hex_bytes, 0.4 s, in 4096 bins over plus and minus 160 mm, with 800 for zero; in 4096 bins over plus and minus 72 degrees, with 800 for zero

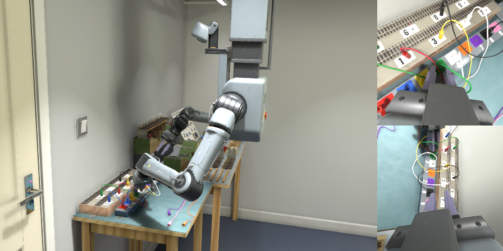R -142 540 1939, -52 70 -49, -80 -60 -1, 22. L -231 669 1694, -32 79 53, 86 0 51, 22. Base. Camera 735, 1 20 98, 100 -3 0

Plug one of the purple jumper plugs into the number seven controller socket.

B228599E080192D3BCC2F8E67823B18148017E9C2E800800800
